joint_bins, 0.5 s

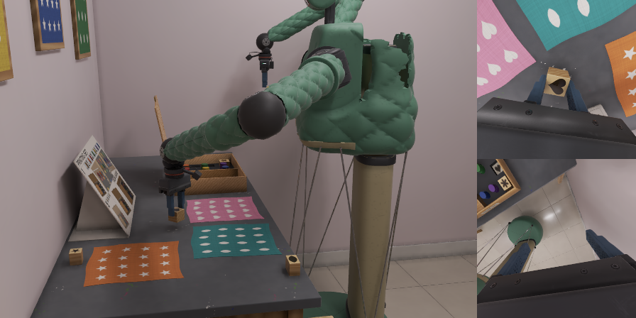R joints 36 136 -50 140 113 -61 11, 322 -585 393, 0 0 -100, 0 -100 0, 110. L joints 72 71 -99 120 -109 71 24, 583 388 61, 0 0 -100, 49 87 0, 39. Torso joints 747. Base. Camera 223 1929 635, 9 -97 -24, -100 -9 -1

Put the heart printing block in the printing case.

128 128 128 128 128 128 128 255 143 119 140 149 141 154 138 67 128 128 128 128
